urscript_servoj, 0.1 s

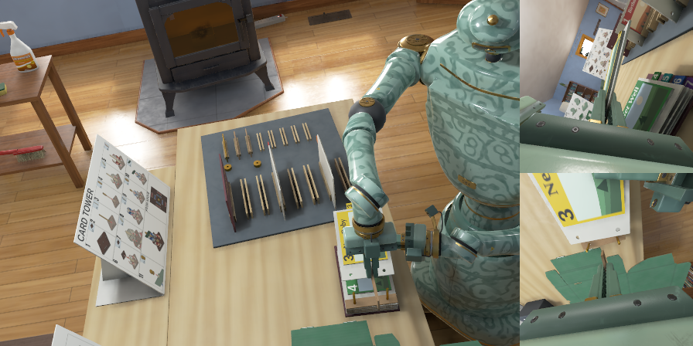R joints 105 -13 -89 36 121 -98 27, 628 86 157, 13 15 -98, -79 61 -1, 3. L joints 15 3 -17 113 73 -48 65, 528 3 112, 62 -78 -1, -16 -11 -98, 6. Torso joints 248. Base. Camera 1203 674 1257, -37 -64 -67, -77 62 -16
servoj([1.8343, -0.2225, -1.5532, 0.6367, 2.1188, -1.7031, 0.4678]) # right
rq_move(248) # right
servoj([0.2637, 0.0553, -0.2939, 1.9722, 1.2728, -0.8383, 1.1360]) # left
rq_move(240) # left
set_torso([0.248])
set_base([0.000, 0.000, 0.0000])

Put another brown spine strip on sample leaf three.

servoj([1.8339, -0.2231, -1.5532, 0.6354, 2.1189, -1.7028, 0.4671]) # right
rq_move(254) # right
servoj([0.2743, 0.0675, -0.2829, 1.9579, 1.2904, -0.8316, 1.1278]) # left
rq_move(255) # left
set_base([0.000, 0.000, 0.0001])
